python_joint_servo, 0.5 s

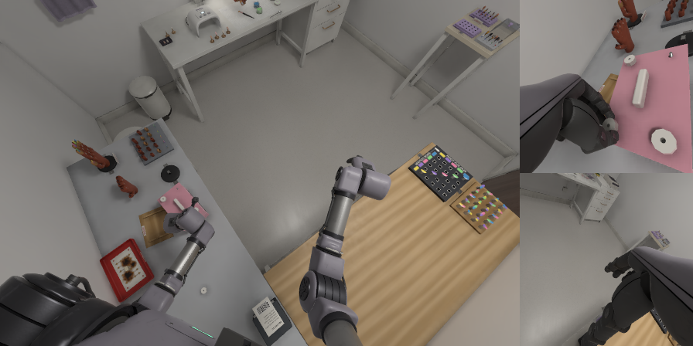R joints 20 -12 81 -12 -64 2, 597 -185 315, 0 0 -100, 100 0 0, 96, tips 15 -12 123, 26 105 124, 5 106 125, -16 106 122, -40 102 103. L joints -22 2 86 -33 -80 120, 200 388 133, 0 0 -100, 33 -95 0, 16, tips 15 -29 124, 22 -60 126, 5 -60 125, -11 -40 60, -27 -38 55. Torso joints 745. Base. Camera 212 21 1052, 34 14 -93, 38 -93 0
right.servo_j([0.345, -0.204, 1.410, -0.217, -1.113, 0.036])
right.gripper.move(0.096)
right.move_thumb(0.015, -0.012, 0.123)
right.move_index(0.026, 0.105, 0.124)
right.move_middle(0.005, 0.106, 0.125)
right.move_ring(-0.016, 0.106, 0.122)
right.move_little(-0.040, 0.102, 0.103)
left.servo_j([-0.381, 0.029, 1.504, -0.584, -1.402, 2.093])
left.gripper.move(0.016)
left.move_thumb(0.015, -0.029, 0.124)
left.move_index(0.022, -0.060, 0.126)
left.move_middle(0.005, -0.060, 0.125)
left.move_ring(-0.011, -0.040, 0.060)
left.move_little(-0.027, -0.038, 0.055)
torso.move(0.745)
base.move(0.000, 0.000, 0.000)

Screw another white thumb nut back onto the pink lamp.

left.servo_j([-0.633, 0.141, 1.582, -0.688, -0.678, 1.469])
left.gripper.move(0.001)
left.move_thumb(0.016, -0.043, 0.121)
left.move_index(0.021, -0.051, 0.123)
left.move_middle(0.005, -0.054, 0.122)
left.move_ring(-0.011, -0.041, 0.057)
left.move_little(-0.027, -0.039, 0.051)
